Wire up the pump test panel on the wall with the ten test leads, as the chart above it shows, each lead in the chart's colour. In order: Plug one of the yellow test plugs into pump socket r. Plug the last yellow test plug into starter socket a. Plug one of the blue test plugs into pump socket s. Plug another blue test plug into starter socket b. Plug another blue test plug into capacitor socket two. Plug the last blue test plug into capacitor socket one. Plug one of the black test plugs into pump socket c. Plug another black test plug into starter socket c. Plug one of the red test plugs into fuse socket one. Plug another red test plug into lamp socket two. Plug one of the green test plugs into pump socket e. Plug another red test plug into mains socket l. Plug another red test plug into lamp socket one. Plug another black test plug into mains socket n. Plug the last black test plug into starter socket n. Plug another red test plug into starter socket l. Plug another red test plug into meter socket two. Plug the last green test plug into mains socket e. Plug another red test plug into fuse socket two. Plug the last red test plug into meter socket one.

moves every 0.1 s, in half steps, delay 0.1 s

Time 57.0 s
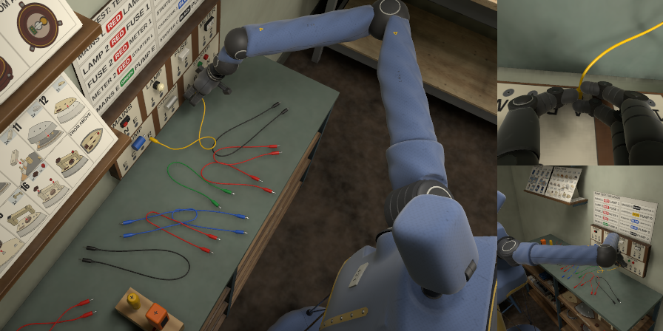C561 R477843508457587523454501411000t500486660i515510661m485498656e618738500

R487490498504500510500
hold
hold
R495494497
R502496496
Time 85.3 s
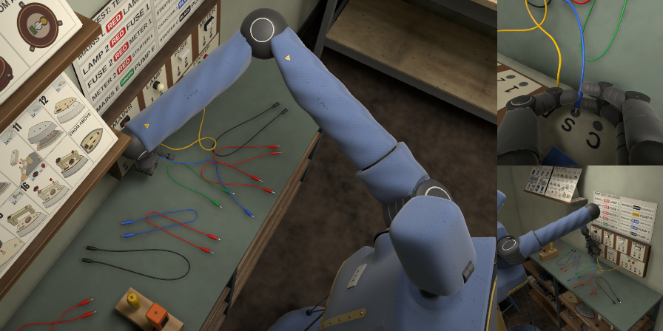C561 R447846446501590544470542414002t500486658i515510660m485511661e527711454

hold
R500498497
hold
hold
hold
R502498499
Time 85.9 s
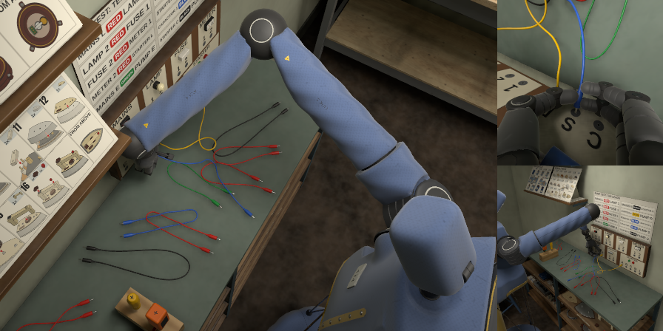C561 R447846447501590544470542414002t500486658i515510660m485511661e527711454

hold
R502498499
R500498497
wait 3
R500498500
hold
hold
R500496497
hold
hold
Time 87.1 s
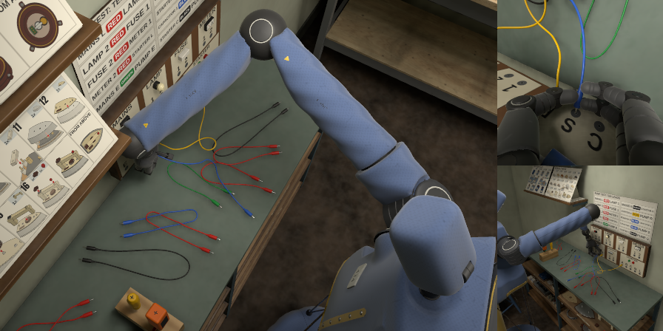C561 R446846447501590544470542414002t500486658i515510660m485511661e526712454

R500496497
R499498498
R499498498
hold
hold
hold
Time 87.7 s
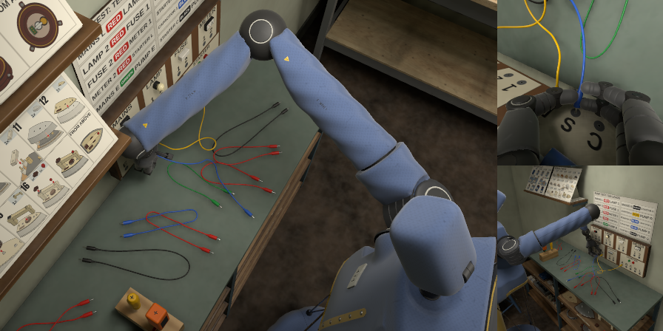C561 R446847447501590544470542414002t500486658i515510660m485511661e526712454

R499494498500502503500
R497490497500504506500t500508496i500494496m500491495
R496488495502506511500t500507497i500494497m500492496
R495486494503506516500t500506497i500495498
R495486494504506517500m500493496
R495488497504508517500e505496503
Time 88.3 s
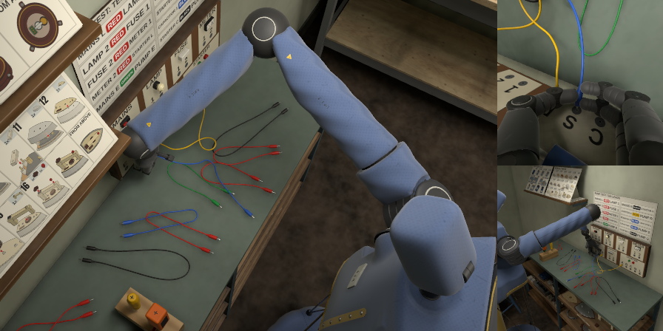C561 R446845446495589545463540416002t500485659i515509660m485510661e529711456

R495490497505506512500
R493488495502502506500i500496498m500493496
R493488495m500493496
R493488498500500503500
Rt500506496
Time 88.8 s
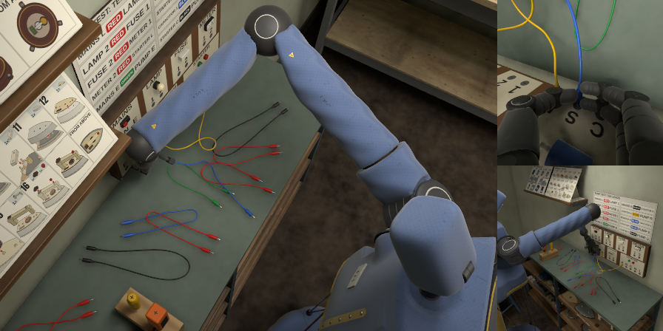C561 R445844446490588547458539418003t500485660i515509660m485511662e529710456

Ri500497499
hold
R499492496
hold
hold
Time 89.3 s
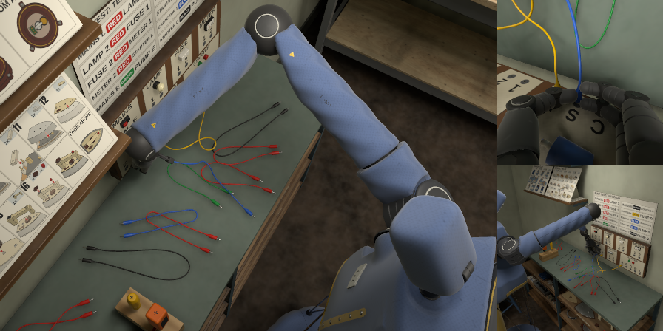C561 R444844446490588547457539418003t500484660i515509660m485511662e529710456

hold
hold
hold
hold
R497494497
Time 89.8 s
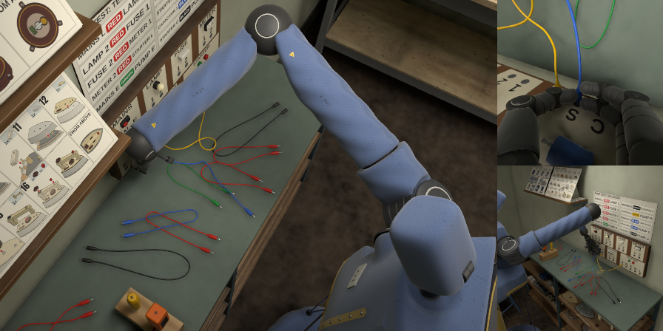C561 R444844446490588547457539418003t500484660i515509660m485511662e529710456

R495494497t500511494i500494497m500490494
R492494497501500502500t500517490i500489494m500485491
R492492497503498503500t500520486i500486491m500482488
R489490496504498507500t500521486
R489490496504496507500i500486492m500482489
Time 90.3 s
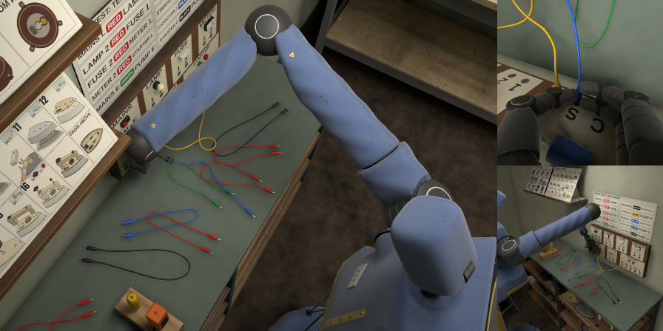C561 R444843446489587548457539418002t500484660i515508659m485510662e529710456

R487492498505496509500i500486492
R487492498505494509500m500482489
R489492499506494510500
R489494499505494512500
R487494501504496510500t500522485i500486492m500482489
